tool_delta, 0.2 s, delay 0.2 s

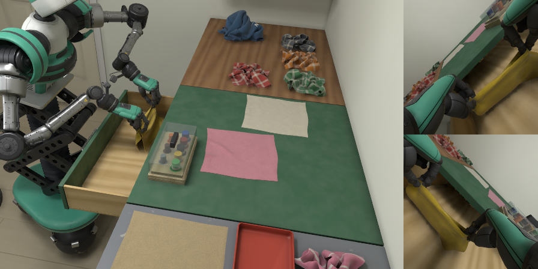R -209 845 1130, 23 97 -3, 97 -23 5, 0, tips 11 46 124, 25 48 125, 5 62 125, -10 43 56, -22 42 51. L -172 846 1316, 24 97 -4, -90 23 36, 0, tips 15 -42 122, 23 -54 126, 4 -50 123, -10 -43 56, -22 -42 51. Base. Camera 1643, 3 60 80, 100 -5 0

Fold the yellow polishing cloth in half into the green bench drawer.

R503482506505501500500t508529486i493486493m500488495r500500500l500500500 L503517506494501500500t503478490i497515494m501510494r500500500l501500500 B500500500
